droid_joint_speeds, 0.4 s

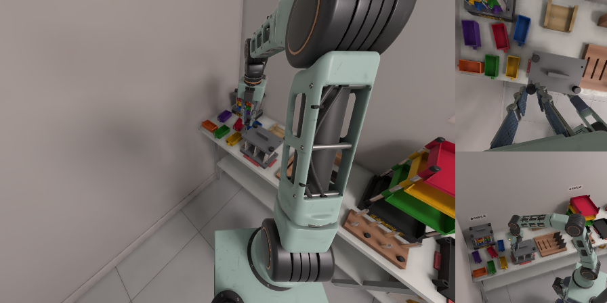R joints 3 25 6 93 -3 63 -154, 540 8 194, 1 -1 -100, -38 -92 1, 23. Torso joints 339. Base. Camera -4 131 647, 63 -3 -78, -6 -100 0

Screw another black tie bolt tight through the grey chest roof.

[0.01, 0.13, 0.00, 0.14, -0.03, -0.28, 0.02, 1.00, 0.000, 0.000, 0.000, 0.000]
